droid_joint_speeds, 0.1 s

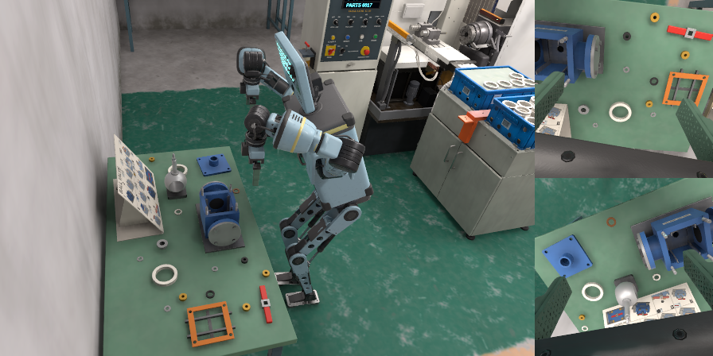R joints 149 3 -71 77 -58 115 -93, 364 28 495, 0 0 -100, 0 100 0, 110. L joints 18 132 28 94 134 -102 22, 392 400 466, 0 0 -100, 0 100 0, 110. Torso joints 428. Base. Camera 573 1517 1357, -16 -76 -63, -99 14 8

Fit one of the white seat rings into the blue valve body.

[0.00, 0.01, 0.00, 0.01, 0.00, 0.00, 0.00, 0.00, 0.00, 0.01, 0.00, 0.00, 0.00, 0.00, 0.00, 0.00, 0.000, 0.112, 0.151, 0.17]
